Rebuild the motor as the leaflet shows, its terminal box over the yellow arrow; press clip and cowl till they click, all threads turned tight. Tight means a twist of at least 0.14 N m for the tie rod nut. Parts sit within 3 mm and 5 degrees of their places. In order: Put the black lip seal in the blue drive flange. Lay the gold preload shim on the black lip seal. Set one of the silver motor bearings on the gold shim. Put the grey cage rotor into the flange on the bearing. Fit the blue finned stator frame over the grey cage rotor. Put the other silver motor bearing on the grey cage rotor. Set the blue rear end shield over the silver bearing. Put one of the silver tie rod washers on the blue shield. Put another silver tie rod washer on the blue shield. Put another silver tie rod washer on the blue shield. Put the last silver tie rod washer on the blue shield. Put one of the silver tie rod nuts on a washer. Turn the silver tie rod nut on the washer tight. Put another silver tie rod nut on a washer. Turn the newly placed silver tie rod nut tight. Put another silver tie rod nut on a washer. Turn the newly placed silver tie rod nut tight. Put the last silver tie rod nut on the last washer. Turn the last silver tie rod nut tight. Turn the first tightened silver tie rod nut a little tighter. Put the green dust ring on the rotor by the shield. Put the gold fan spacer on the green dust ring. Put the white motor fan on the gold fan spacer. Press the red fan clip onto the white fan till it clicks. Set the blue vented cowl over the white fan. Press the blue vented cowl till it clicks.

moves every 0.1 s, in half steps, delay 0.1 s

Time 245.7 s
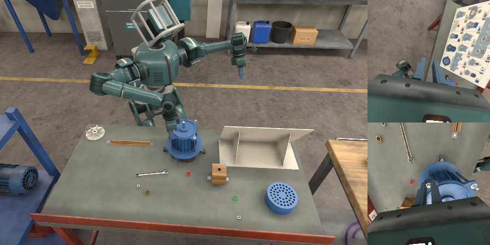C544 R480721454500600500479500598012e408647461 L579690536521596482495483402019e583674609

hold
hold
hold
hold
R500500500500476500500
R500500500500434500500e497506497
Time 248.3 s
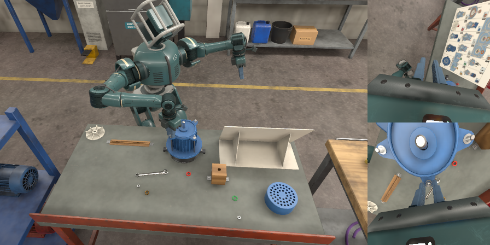C544 R480721454500600499580500440019e405661456 L579690536521596482495483402019e583674609

R500500500502394501500e501508498
R500500500500394500500
R500500500500396500500
R500500500500396500500e501508498
R500500500500418500497
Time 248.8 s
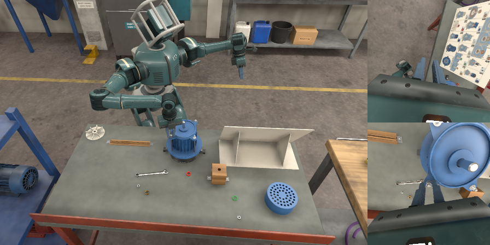C544 R480721454500600499593500536019e405664455 L579690536521596482495483402019e583674609

R500502500500460500500
hold
R500502500
R500500500500500500484
hold
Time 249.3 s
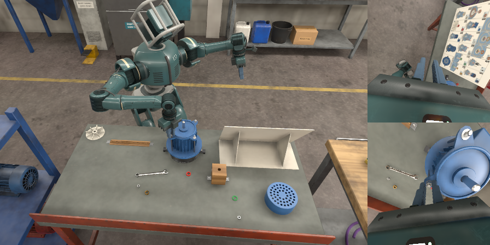C544 R480721454500600499574500567016e404665455 L579690536521596482495483402019e583674609

R498500499
hold
R498500499499508502500
R498500499499546502500
R498500499500586500500e499492502
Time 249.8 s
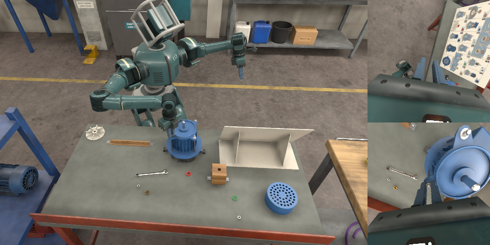C544 R481721454500600499578500562012e405665455 L579690536521596482495483402019e583674609

R498500499500604500500
R498500499500606500500e499486504
R498500499500606500500
R498500499500608500500
R498500499498606499500
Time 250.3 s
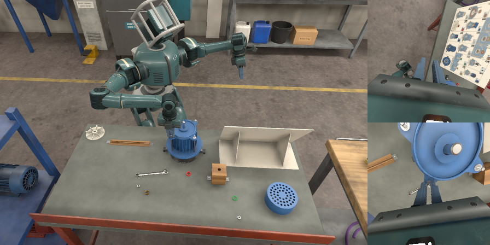C544 R480721454500600500596500471012e405662456 L579690536521596482495483402019e583674609

R498500499498606499500e499486504
R500500500500606500500
R500500500500606500500
R500500500498608499500e501486504
R500500500498606499500
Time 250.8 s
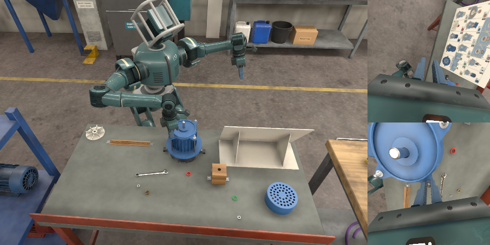C544 R480721454500600500536500407012e405660457 L579690536521596482495483402019e583674609

R500500500500606500500
R501500498500606500500e501484504
R501498498498608499500
R501498498498606499500
R501498498498606499500
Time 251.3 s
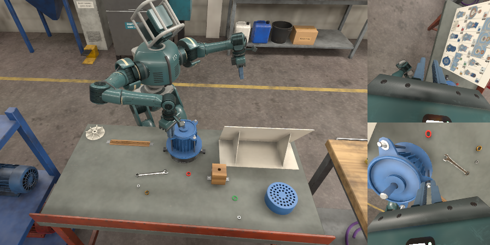C544 R480721455500600500433500426012e405656458 L579690536521596482495483402019e583674609

R501498498498606499500
R501498498498606499500e502480507
R499498498498606499500
R499498498498606499500
R499498498500606500500
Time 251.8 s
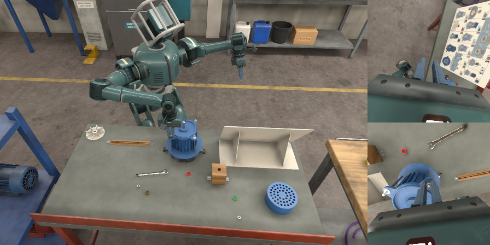C544 R480721455500600500402500518012e406653459 L579690536521596482495483402019e583674609

R499498498500606500500e504478509
R499498498500608500500
R499498498498606499500
R498498499499598502500
R498498499499562502500
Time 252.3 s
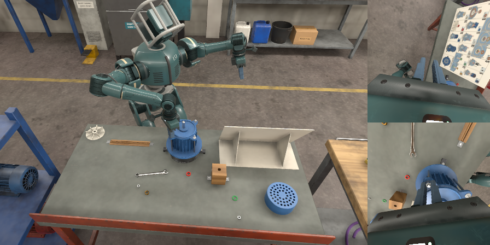C544 R480721454500600500462500592012e407648461 L579690536521596482495483402019e583674609

hold
hold
hold
R498498499500500500510
R498498499500500500507
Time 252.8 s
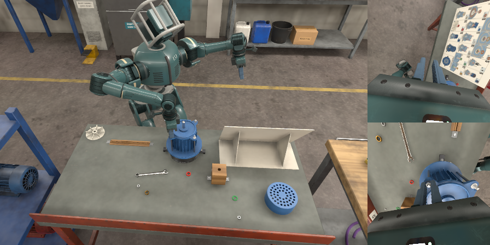C544 R480721454500600500479500598012e407647461 L579690536521596482495483402019e583674609

hold
hold
hold
R500498500
R500498500500474500500
R500500500500432500500
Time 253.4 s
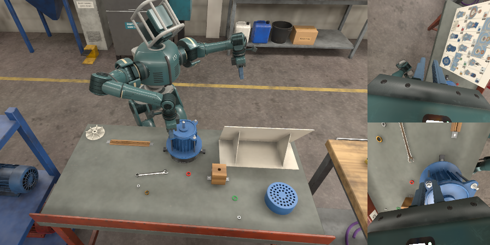C544 R480721454500600500477500597019e407647461 L579690536521596482495483402019e583674609

R500502500500404500500e497512495
R500500500500396500500
R500498500499394502500
R500500500500396500500
R500500500500396500500
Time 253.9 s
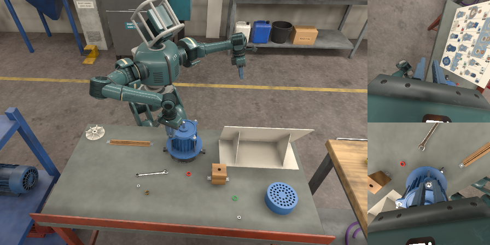C544 R480721454500600499413500549019e406651460 L579690536521596482495483402019e583674609

R500502500500394500500e497512495
R500500500500394500500
R500500500500392500500
R500500500500394500500
R500500500500394500500e499508498
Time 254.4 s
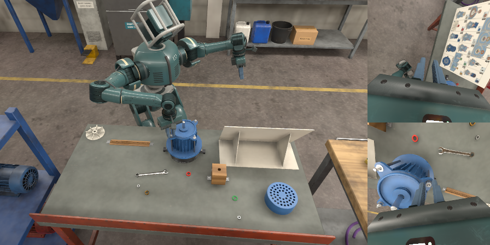C544 R480721454500600499417500444019e405655458 L579690536521596482495483402019e583674609

R500500500500394500500
R500500500500394500500
R498502499499394502500
R500500500499396502500
R502500501500394500500e499508498
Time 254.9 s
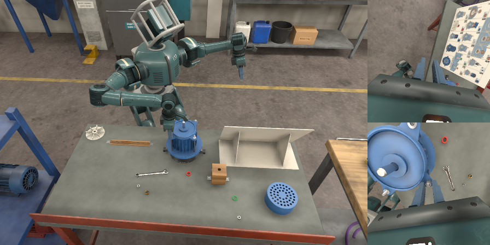C544 R480721454499600499502499400019e405659457 L579690536521596482495483402019e583674609

R501500498500394500500
R498500499502396501500
R500500500502396501500
R500500500500394500500e502504499
R500500500499394502500
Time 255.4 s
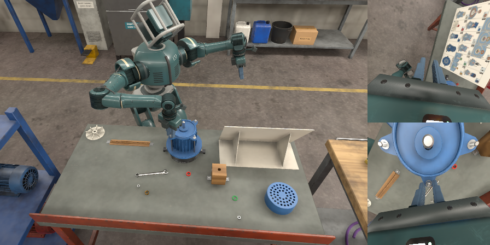C544 R480721454500600500585500448019e405662456 L579690536521596482495483402019e583674609

R500500500500394500500
R500500500500394500500
R500500500500394500500e502506499
R500500500500394500500
R500502500499418502497
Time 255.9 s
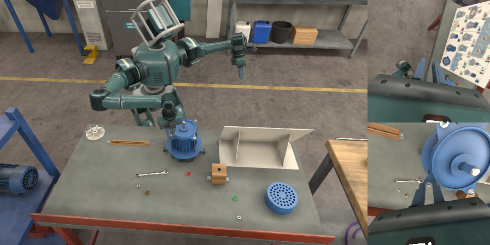C544 R480721454500600499590500544019e404664456 L579690536521596482495483402019e583674609

R498504499499460502500
R500504500
hold
hold
R500500500500500500484
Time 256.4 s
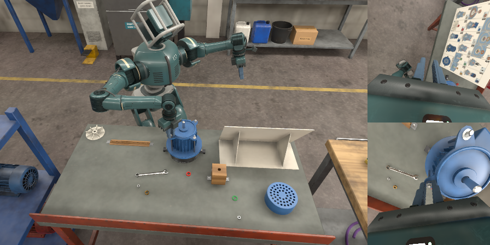C544 R480721454500600499574501567016e404665455 L579690536521596482495483402019e583674609

hold
hold
hold
R499500498500508500500
R499500498500546500500
R499500498500586500500e499490502
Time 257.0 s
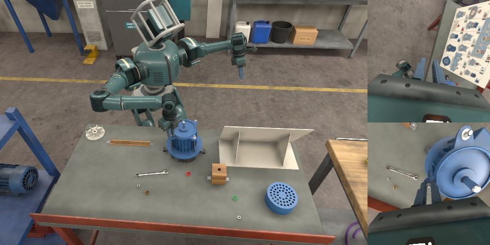C544 R480721454500600499575501566012e405665455 L579690536521596482495483402019e583674609

R499500498500604500500
R499500498500606500500
R499500498500608500500e499488504
R499498498498608499500
R499498498498608499500
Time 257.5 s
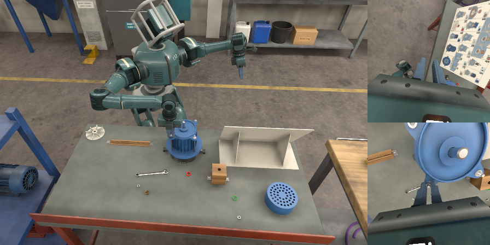C544 R480722454500600500598500482012e405663456 L579690536521596482495483402019e583674609

R499498498498606499500
R499498498498608499500e499484504
R499498498498608499500
R498498499498608499500
R498498499498608499500
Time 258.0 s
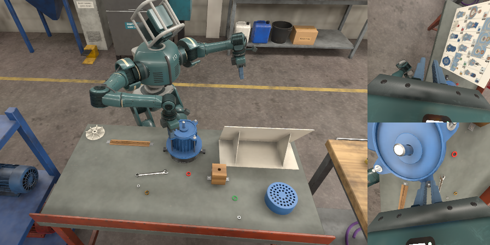C544 R480722454500600500537500407012e405660456 L579690536521596482495483402019e583674609

R498498499500608500500e501484504
R498498499500606500500
R498498499498608499500
R498498499498606499500
R498498499500606500500e504480507
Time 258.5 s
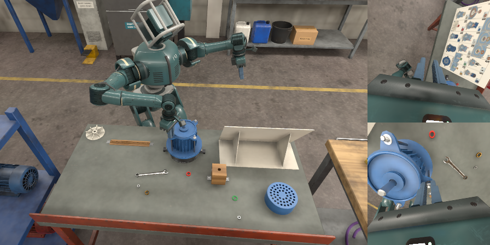C544 R480722454500600500441500419012e405657457 L579690536521596482495483402019e583674609

R498498499500606500500
R498498499500606500500
R498498499500608500500
R498498499500608500500
R498498499500608500500e504480507
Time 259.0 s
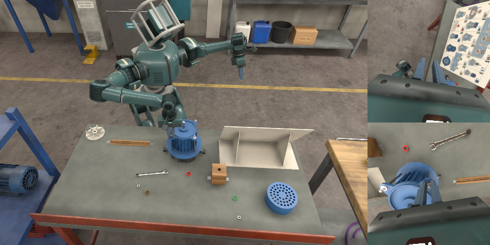C544 R480722454500600499400500506012e406654459 L579690536521596482495483402019e583674609

R500498500500608500500
R500498500500606500500
R500498500500608500500
R500496500500598500500e505478510
R498496499500562500500
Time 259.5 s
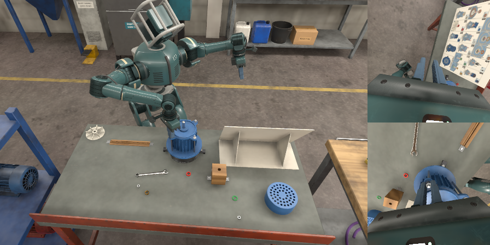C544 R480722454500600500453500588012e407649460 L579690536521596482495483402019e583674609

hold
hold
hold
R500496500498500499510
R500496500500500500507
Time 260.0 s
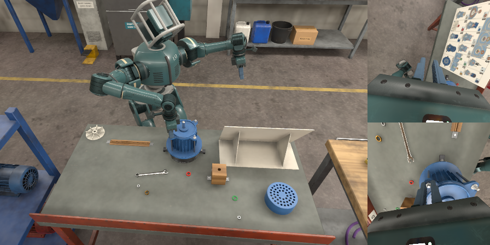C544 R480722454500600500479500598012e408647461 L579690536521596482495483402019e583674609

R500498500500498500500
hold
hold
R500498500
R500496500500476500500
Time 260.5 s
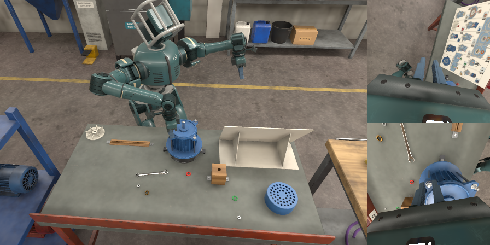C544 R480721454500600499478501598019e407647461 L579690536521596482495483402019e583674609

R500498500500434500500
R498500499500404500500
R500500500500396500500
R500500500499394502500
R500500500499394502500e499512496
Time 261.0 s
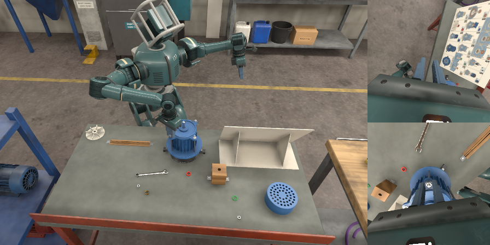C544 R480721454500600499419501558019e406651460 L579690536521596482495483402019e583674609

R500500500500394500500
R500500500500394500500
R498502499500394500500
R500500500500394500500e499510496
R500500500499394502500
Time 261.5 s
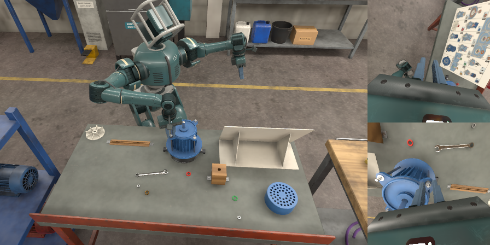C544 R480721454500600499407500462019e405655458 L579690536521596482495483402019e583674609

R500500500499394502500
R500500500502394501500
R500500500502396501500e499508498
R500500500500396500500
R500500500500394500500
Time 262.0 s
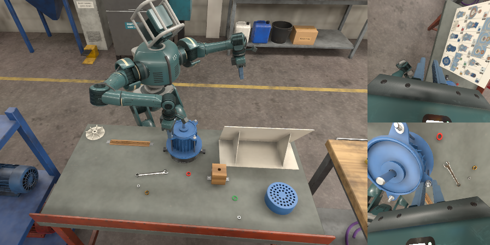C544 R480721454500600499482499402019e405658457 L579690536521596482495483402019e583674609

R500500500500394500500
R500500500500394500500e501508498
R500500500499394502500
R500500500500394500500
R500500500502394501500
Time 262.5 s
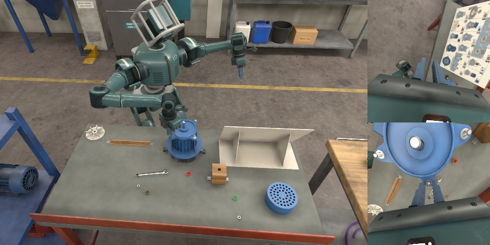C544 R480721454500600499574499433019e405661456 L579690536521596482495483402019e583674609

R500500500501396502500e501504498
R500500500500396500500
R500500500500396500500
R500502500500394500500
R500500500500394500500e500504500
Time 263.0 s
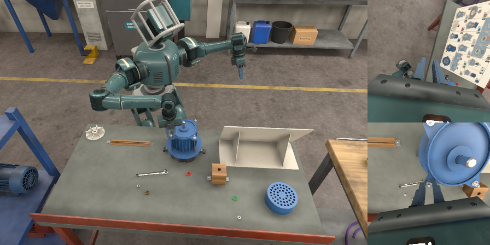C544 R480721454500600499596500526019e404664455 L579690536521596482495483402019e583674609

R500502500499418502497
R500504500499462502500
R500506500500490500500
hold
hold
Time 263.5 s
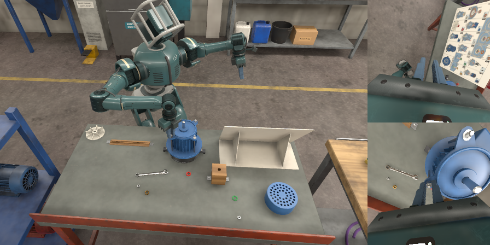C544 R480722454500600499573501568016e405665455 L579690536521596482495483402019e583674609

R500500500500502500484
hold
hold
hold
R499500498500506500500
R499500498500542500500
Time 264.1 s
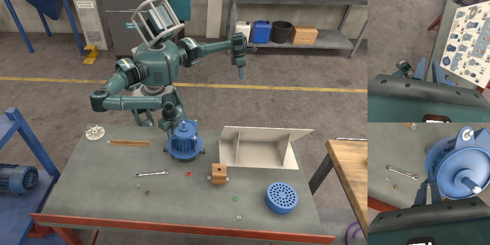C544 R480722454500600499574500568012e404665455 L579690536521596482495483402019e583674609

R499500498500582500500
R499500498500600500500e501488502
R499500498500604500500
R499500498500604500500
R499500498500604500500
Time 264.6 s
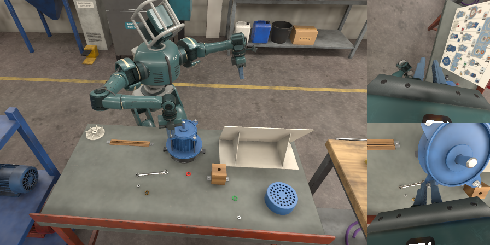C544 R480722455500600499600500504012e405664456 L579690536521596482495483402019e583674609

R499500498498604499500e501488502
R499498498498604499500
R499498498498604499500
R499498498498604499500e501486504
R499498498500604500500
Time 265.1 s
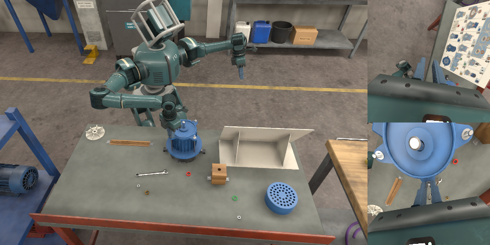C544 R480722454500600500560500420012e405662456 L579690536521596482495483402019e583674609

R498498499498604499500
R498498499498604499500
R498498499500604500500e501484504
R498498499500602500500
R498498499500604500500
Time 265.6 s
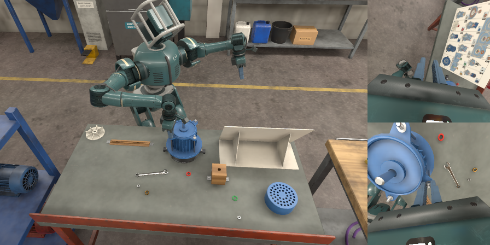C544 R480722454500600500467500406012e405659457 L579690536521596482495483402019e583674609

R498498499500604500500
R498498499500604500500e502480507
R498498499500604500500
R498498499500604500500
R498498499500602500500
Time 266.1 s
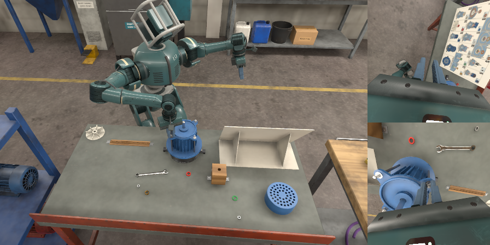C544 R480722454500600500403500475012e405655458 L579690536521596482495483402019e583674609

R498498499500604500500
R498498499500604500500
R500498500500604500500e506478508
R500498500500602500500
R500498500500596500500
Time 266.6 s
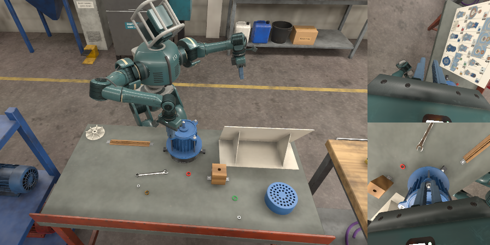C544 R480722454500600500425500566012e406651459 L579690536521596482495483402019e583674609

R498498499500562500500
hold
hold
hold
R500498500500502500510
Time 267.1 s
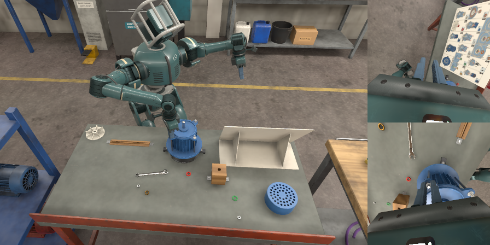C544 R480722454500600500461500592012e407649460 L579690536521596482495483402019e583674609

R500498500499502502507
hold
hold
R500486500
R500460500
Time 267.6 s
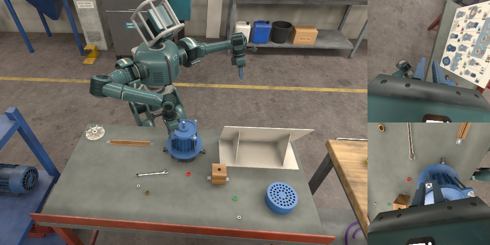C544 R480721454499600499462500592019e407649460 L579690536521596482495483402019e583674609

R489460488500488500500
R468486468500468500500
R452520450500450500509
R442546441500440500500
R438558436500434500500
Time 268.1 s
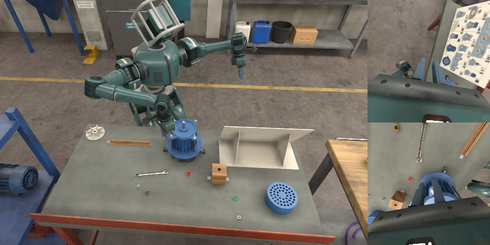C544 R474717448500600499443500582020e401651461 L579690536521596482495483402019e583674609

R438562436500434500500e459542496
R438564436500434500500e461548497
R439564436500434500500e465550498
R437564438500432500500e471546500
R437562438498432501500
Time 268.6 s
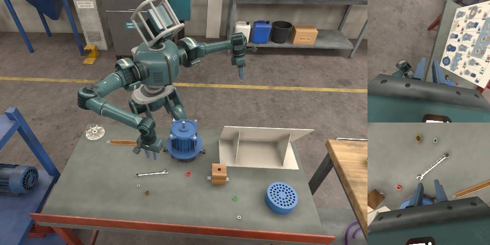C544 R456736428500600500404500527028e389664459 L579690536521596482495483402019e583674609

R439562436498434501500
R439562436500434500500
R445558444500442500500
R455552455498452499500
R471546471498468499500
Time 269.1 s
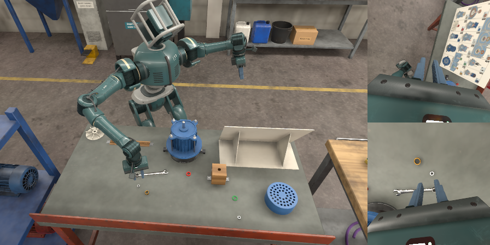C544 R440753411500600500405500469028e386674459 L579690536521596482495483402019e583674609

R486544483500482500500
R496532493500492500500
R499514498
hold
hold
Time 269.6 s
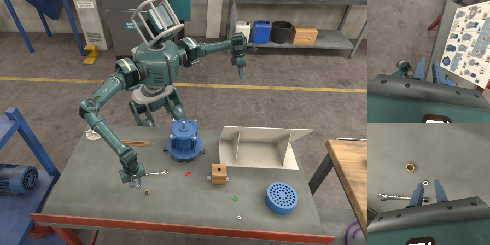C544 R437761408500600500410500457028e387678458 L579690536521596482495483402019e583674609

R503502503500484500500
R504504507500468500500
R506504508500464500500
R506506508500464500500e502494501
R504510507500464500500
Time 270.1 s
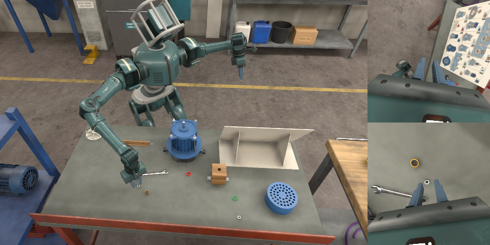C544 R438762409500600500421500439028e387679458 L579690536521596482495483402019e583674609

R504512507500466500500
R503524505500478500500
R501532502500492500500
R500524500500498500500
hold
